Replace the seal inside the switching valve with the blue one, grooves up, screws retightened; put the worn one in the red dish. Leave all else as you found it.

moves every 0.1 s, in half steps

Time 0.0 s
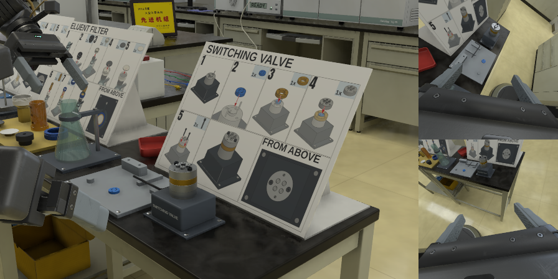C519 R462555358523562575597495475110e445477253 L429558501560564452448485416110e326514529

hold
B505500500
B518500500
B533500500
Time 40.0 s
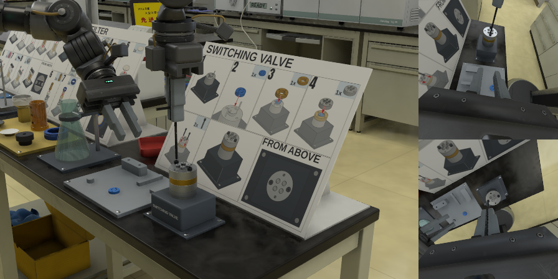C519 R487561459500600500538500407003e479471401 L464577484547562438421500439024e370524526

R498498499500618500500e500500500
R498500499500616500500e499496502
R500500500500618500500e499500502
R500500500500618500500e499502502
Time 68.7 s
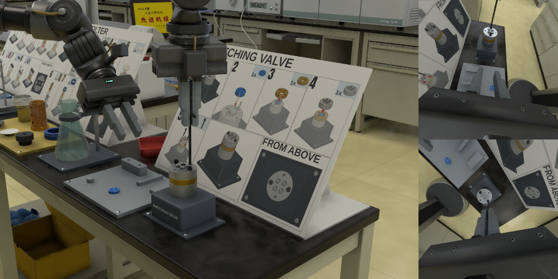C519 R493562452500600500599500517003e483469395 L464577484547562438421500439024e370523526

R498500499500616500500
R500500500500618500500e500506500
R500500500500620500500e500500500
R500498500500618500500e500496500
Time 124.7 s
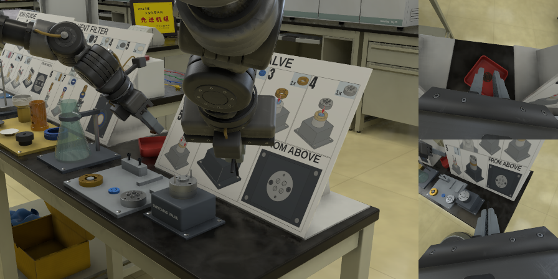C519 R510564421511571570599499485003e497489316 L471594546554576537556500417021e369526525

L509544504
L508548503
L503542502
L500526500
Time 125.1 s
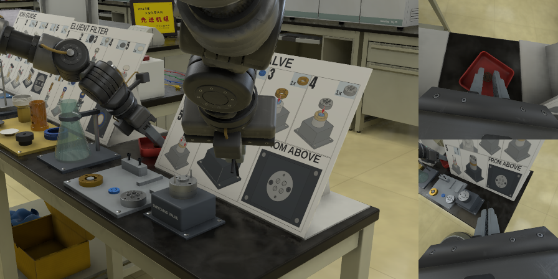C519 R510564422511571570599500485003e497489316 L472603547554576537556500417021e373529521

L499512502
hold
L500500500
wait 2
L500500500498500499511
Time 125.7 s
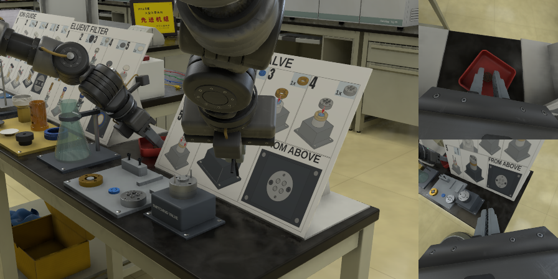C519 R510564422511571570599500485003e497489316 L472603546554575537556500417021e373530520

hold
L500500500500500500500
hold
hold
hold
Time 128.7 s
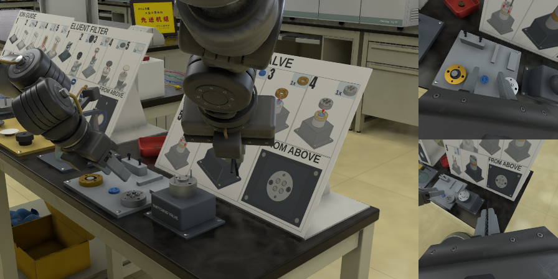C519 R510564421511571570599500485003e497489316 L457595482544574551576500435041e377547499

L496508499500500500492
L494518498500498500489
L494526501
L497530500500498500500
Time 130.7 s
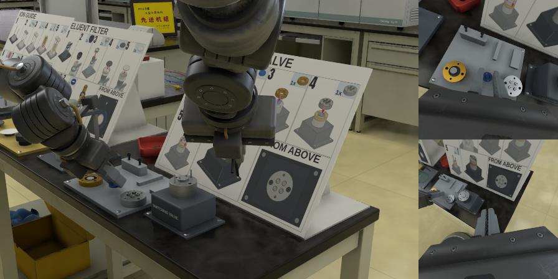C519 R510564422511571570599500485003e497489316 L457598481543575551576500436021e378546500

L531422476500516500500
L554420463500526500500
L569432449501532498500
L581440444501538498500
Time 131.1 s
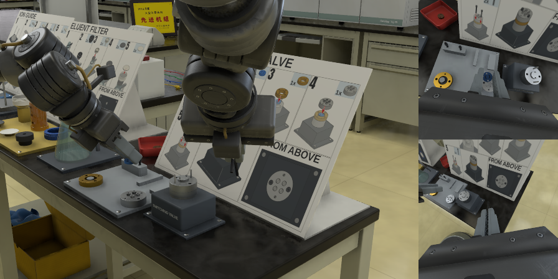C519 R510564421511571570599499485003e497489316 L468583473552574542563500422021e381549493

L583448440500538500500
L587466436500536500500e569454492
L585486434500532500500
L573508445498526499500
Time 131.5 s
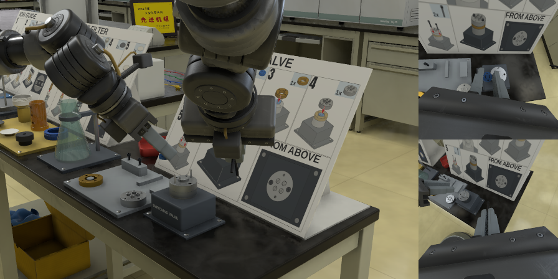C519 R510564421511571570599499485003e497489316 L486577460560574529542501409021e395540490

L557520458498520499500
L530526477
L512524491
L500516500
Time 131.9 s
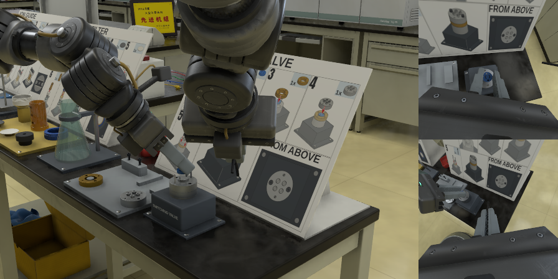C519 R510564422511571570599500485003e497489316 L492582456562574525537500407021e402533491

hold
hold
hold
hold
L497502500
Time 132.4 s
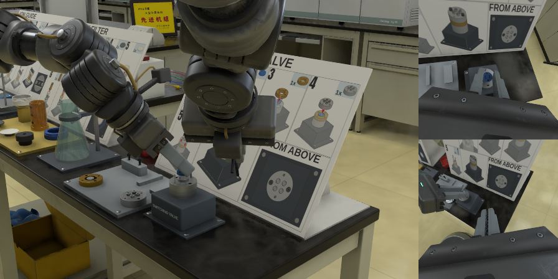C519 R510564421511571570599500485003e497489316 L492582456562574524537500407021e402532491

L497504500
L499506502
L500506500
L500508500
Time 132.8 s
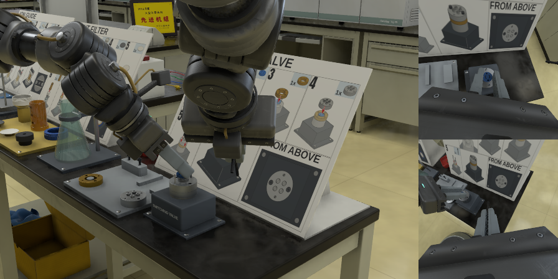C519 R510564422511571570599500485003e497489316 L491584456562574525537500407021e402532491

L500508500
hold
hold
L500502500500502500510
hold
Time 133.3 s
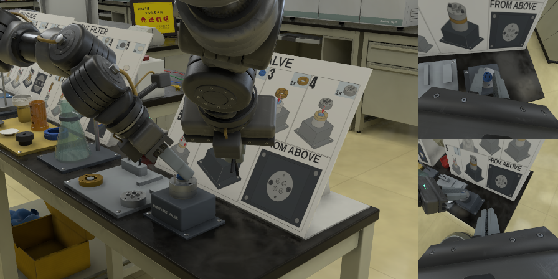C519 R510564421511571570599499485003e497489316 L491584456563574524536500407021e402532491

hold
hold
hold
hold
L497494500
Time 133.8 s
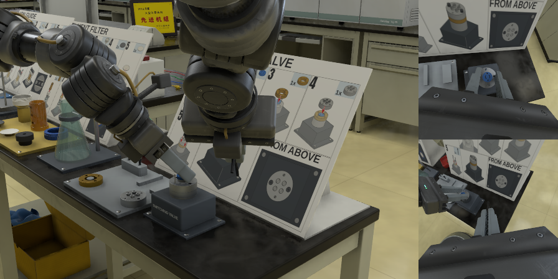C519 R510564421511571570599500485003e497489316 L492585456563574524536500407031e402532492

L499486502
L500478500
L499472502
L491474506500502500500
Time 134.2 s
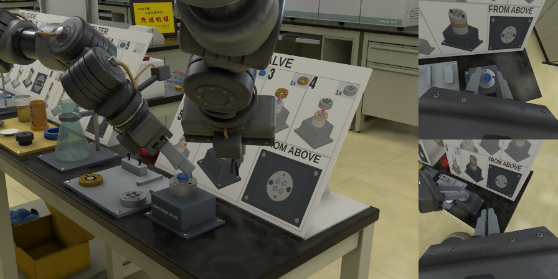C519 R510564422511571570599500485003e497489316 L491581456563574524536500407031e402533491

L478480516500504500500
L454490533500510500500
L434498550499516502506
L418508561500522503500
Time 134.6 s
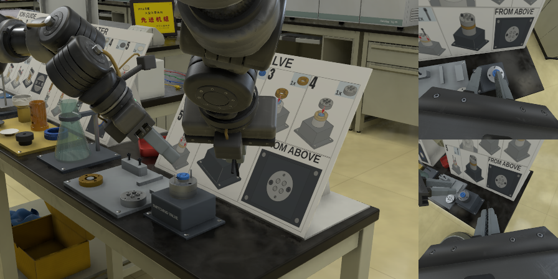C519 R510564421511571570599500485003e497489316 L483578462564574520530500405031e394535499

L416512564502522501515
L414522563500522500500e400490587
L417524560499520502509
L417526560499520502500
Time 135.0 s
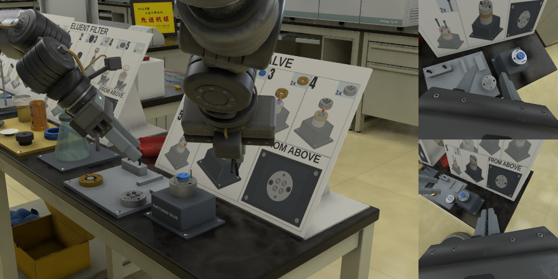C519 R510564422511571570599500485003e497489316 L466582475566575510515500401055e374533517

L417526562499522502509
L415528561499522502500
L421528558500520500504
L436534547500516500500
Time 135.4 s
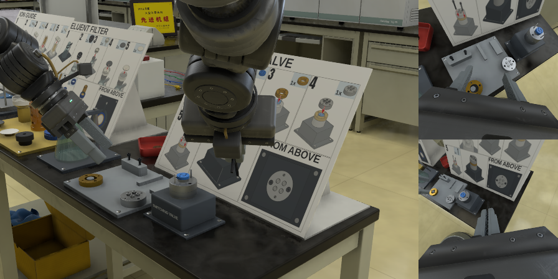C519 R510564422511571570599500485003e497489316 L449587487566575500500500400068e352529528

L456540532500510500500
L478540516500506500500
L494530505
hold
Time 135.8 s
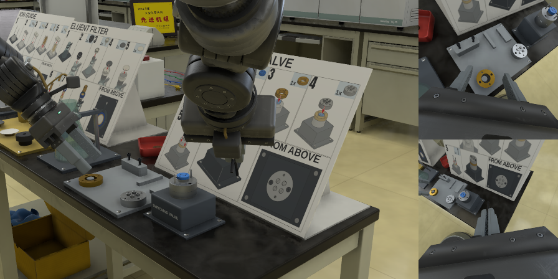C519 R510564422511571570599499485003e497489316 L443595491566575497495500400068e344529529

L500504500
hold
hold
hold
L500516500500502500492
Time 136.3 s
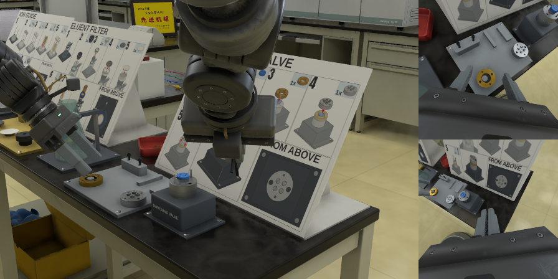C519 R510564422511571570599499485003e497489316 L443595491566575497495500400068e344529529

L500532500500504500490
L498538499
L500528500500502500500
L500516500
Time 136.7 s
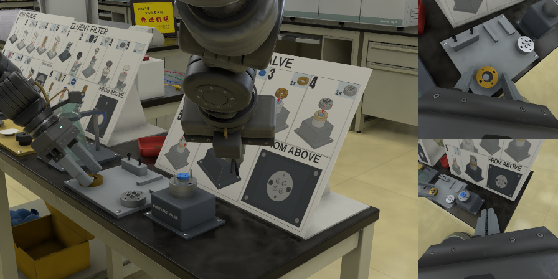C519 R510564422511571570599499485003e497489316 L443602491565575495493500400058e344532527

hold
hold
L499500502500500500472
hold
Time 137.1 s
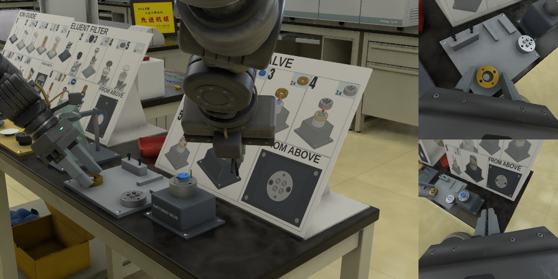C519 R510564422511571570599500485003e497489316 L443602491565576495493500400049e344532527

hold
hold
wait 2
L500482500
L502462497
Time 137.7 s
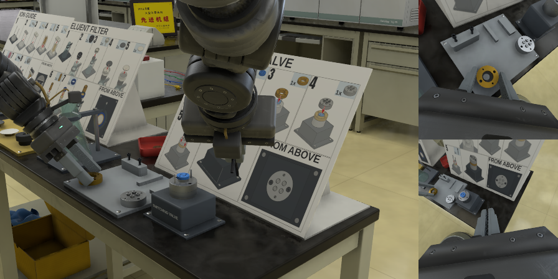C519 R510564422511571570599500485003e497489316 L443600491565576495493500400047e344532527

L514432488
L531416476
L557424458500498500500
L578446441
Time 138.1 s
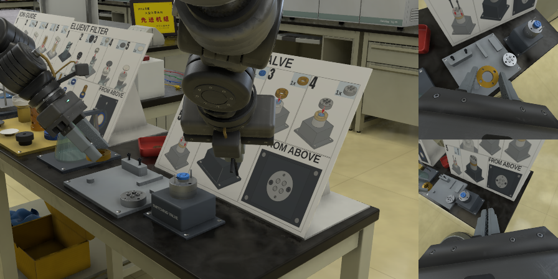C519 R510564422511571570599499485003e497489316 L451586485566575496494500400047e351528529

L591458434
L592458432
L589460432
L589462430500498500500
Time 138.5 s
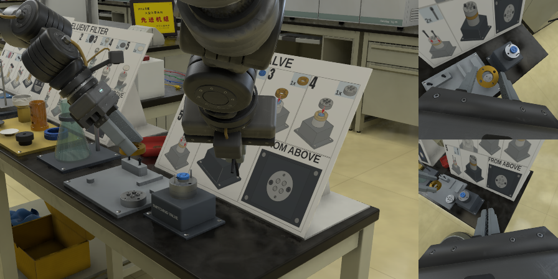C519 R510564422511571570599499485003e497489316 L470578472565576496494500400047e375528521

L591474431
L592486429
L584500436
L569510447
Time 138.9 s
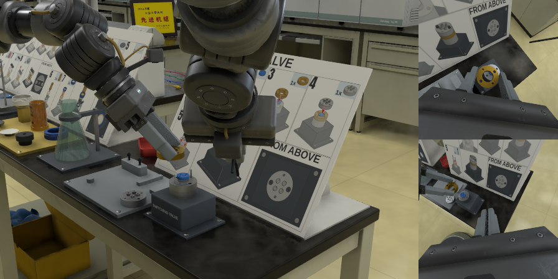C519 R510564421511571570599500485003e497489316 L488576458565576496495500400047e394526508

L540520468
L514522488
L500516500
hold
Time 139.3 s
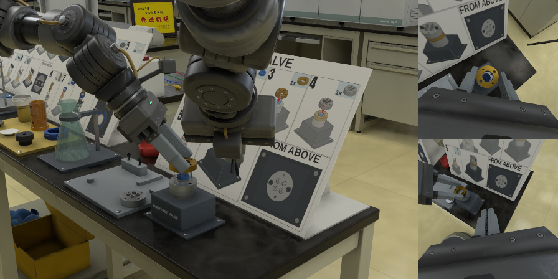C519 R510564422511571570599499485003e497489316 L491580455565576496495500400047e398527502

L499502502500498500500
hold
hold
hold
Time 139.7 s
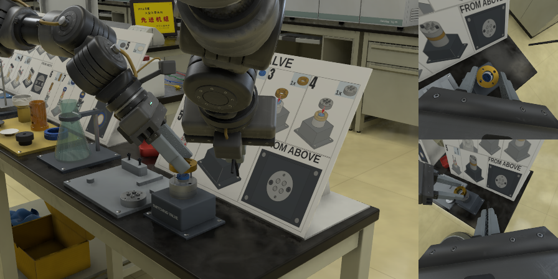C519 R510564421511571570599500485003e497489316 L492580455565576497496500400047e398527502

hold
L498500499500502500500
L498504499
L500506500
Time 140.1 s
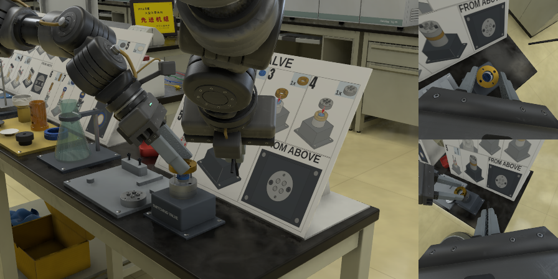C519 R510564421511571570599500485003e497489316 L491581455565576497495500400047e398527502

L500506500
L500504500
L499504502
hold
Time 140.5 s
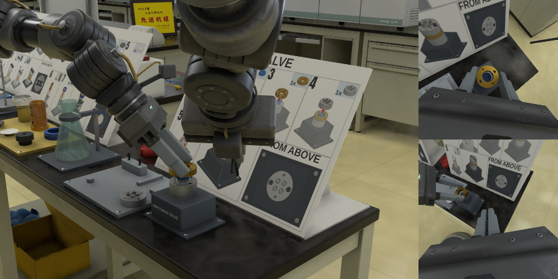C519 R510564422511571570599500485003e497489316 L491582455565576497495500400047e398528502

hold
L498500499
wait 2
L500506500
L500514500
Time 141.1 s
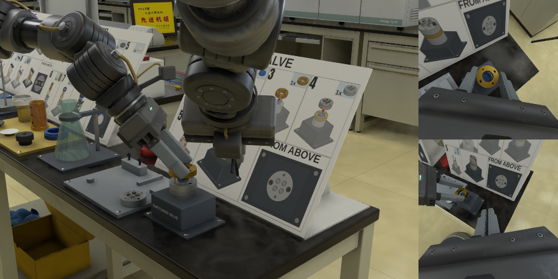C519 R510564422511571570599500485003e497489316 L491583455565576497495500400047e398528502

L500520500
L500516500
L498510499
hold
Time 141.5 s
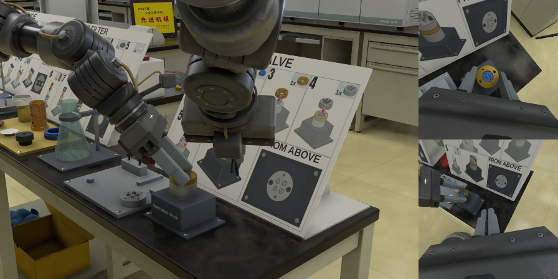C519 R510564422511571570599500485003e497489316 L492585455565576497495500400047e397529502

hold
hold
L499502502500500500513
hold
hold
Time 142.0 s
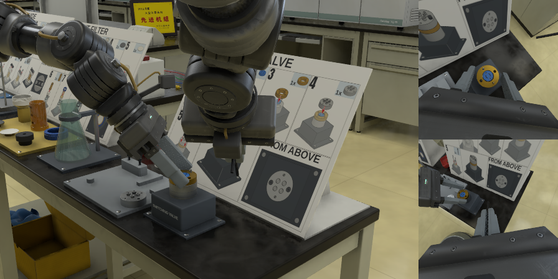C519 R510564421511571570599500485003e497489316 L491586455565576497495500400060e397529502

hold
L500498500
hold
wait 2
L500494500
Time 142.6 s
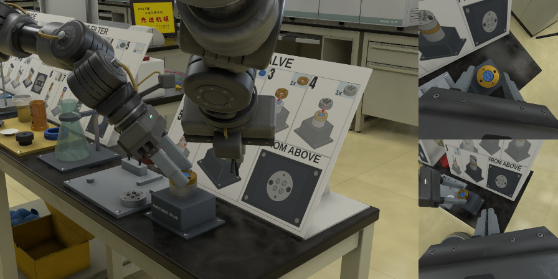C519 R510564421511571570599500485003e497489316 L491586455565576497495500400060e397529502

L500488500
L500478500
L499470502
L488472506
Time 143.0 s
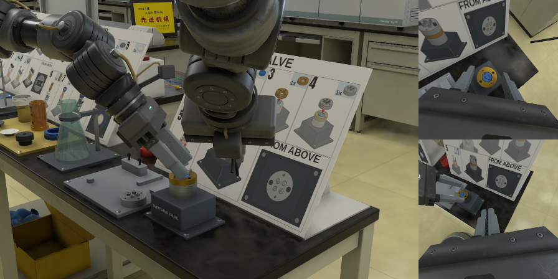C519 R510564421511571570599500485003e497489316 L491581455566575496495500400060e398528502

L473480515
L444492530
L420502545500500500506
L406520554
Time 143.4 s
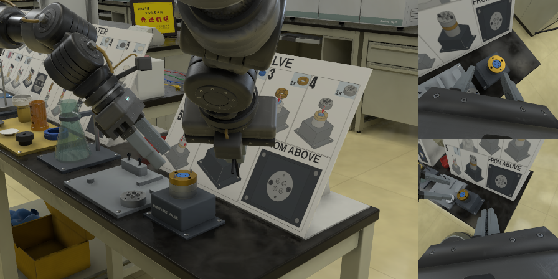C519 R510564421511571570599500485003e497489316 L479580462566575497495500400061e390528510

L412536549500500500508
L437556533
L468564516
L489556504
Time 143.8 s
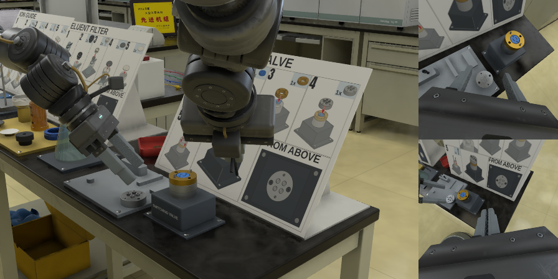C519 R510564422511571570599499485003e497489316 L468591468565576497495500400068e376532517

L498536503
L500518500
hold
hold
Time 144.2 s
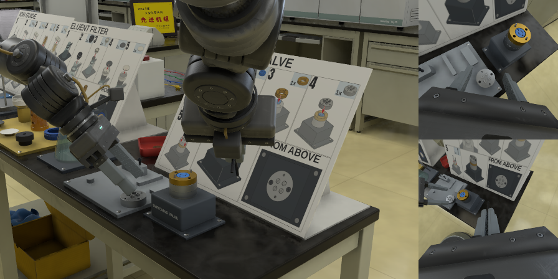C519 R510564422511571570599499485003e497489316 L468594468566575497495500400068e374534516

hold
hold
L499510502500502500494
L499520502500502500491
L499530502500502500500
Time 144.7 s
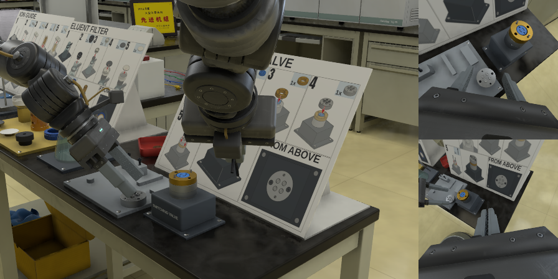C519 R510564421511571570599500485003e497489316 L468596468565576496494500400059e374535516

L500532500
L500530500500502500500
L498520499
hold
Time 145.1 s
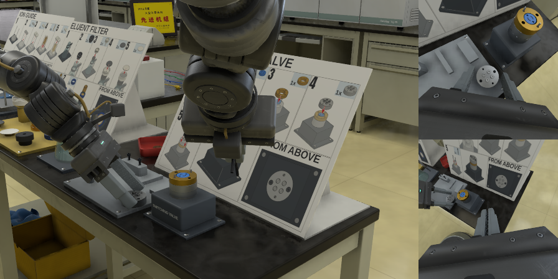C519 R510564422511571570599500485003e497489316 L468602468565576495493500400059e373537514

hold
L500500500
L500500500500500500471
hold
hold
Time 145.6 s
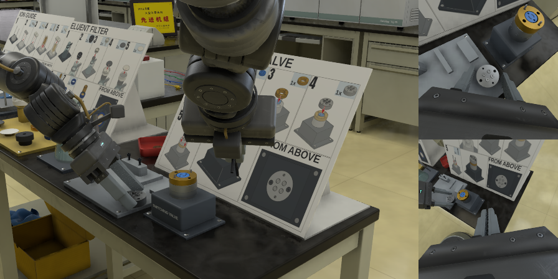C519 R510564422511571570599500485003e497489316 L468602468565576495493500400051e373537514

hold
hold
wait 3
L500482500
L500462500
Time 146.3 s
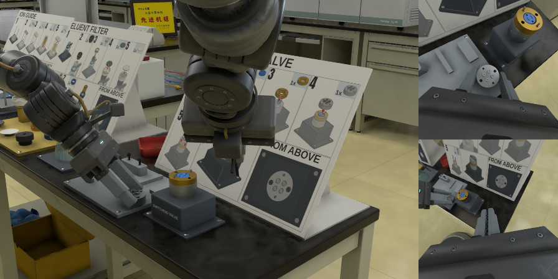C519 R510564422511571570599500485003e497489316 L468600468565576495493500400047e373536515

L503428500
L506406495
L525396487500498500500
L548404474
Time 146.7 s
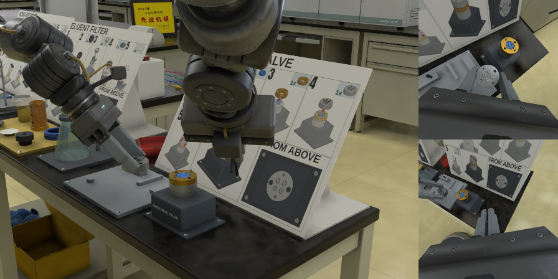C519 R510564422511571570599499485003e497489316 L471582467566575496494500400047e378530517

L574434459500498500500
L589466450500496500500
L586492450
L572506459
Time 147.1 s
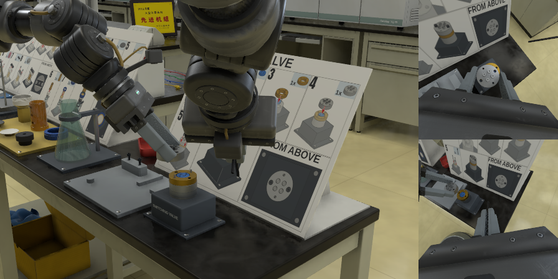C519 R510564421511571570599500485003e497489316 L488576457565576497495500400047e395526507

L541518476
L517520491
hold
hold
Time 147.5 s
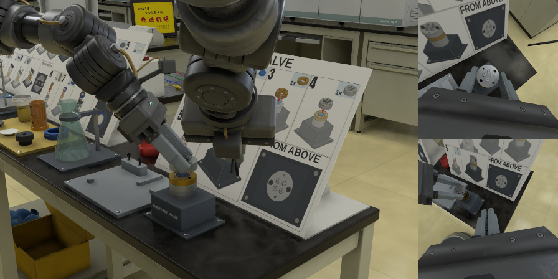C519 R510564422511571570599499485003e497489316 L492580455566575497495500400047e399526503

L497500500
hold
hold
hold
L500502500
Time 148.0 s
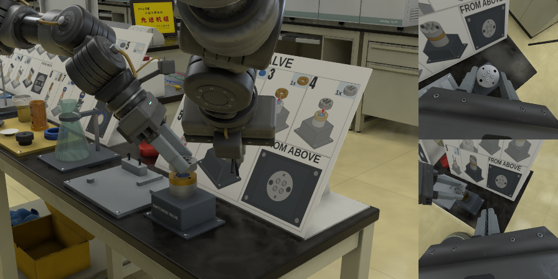C519 R510564422511571570599500485003e497489316 L491580455566575497495500400047e398526503

L498504499
L498504499
L497504500
L499506502
